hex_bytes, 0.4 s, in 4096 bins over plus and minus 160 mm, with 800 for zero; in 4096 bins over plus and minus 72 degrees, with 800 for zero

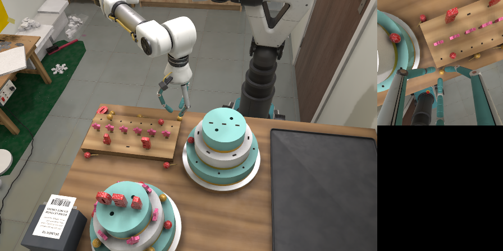R -70 732 630, -8 100 -5, -51 0 86, 29, tips 0 -21 199, 18 10 200, -18 11 200. Base. Camera 1638, -3 79 61, 100 4 0

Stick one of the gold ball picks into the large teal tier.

73684F9677DD8DE79DD4E8008008008008008008008008007FD8047FF
